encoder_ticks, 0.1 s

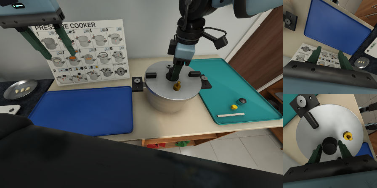R joints 167 5 -140 92 -31 62 142, 491 -66 172, 0 0 -100, -100 10 0, 52. L joints 143 59 -83 112 116 -112 -94, 397 297 271, 0 0 -100, -46 89 0, 56. Torso joints 422. Base. Camera 179 13 421, 59 11 -80, 18 -98 0
3944,2102,453,3100,1699,2755,3668,52,3677,2721,1100,3323,3373,769,981,56,422,0,0,2048

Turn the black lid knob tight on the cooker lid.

3923,2125,486,3099,1656,2772,3619,52,3676,2720,1099,3322,3372,770,982,56,422,0,0,2048
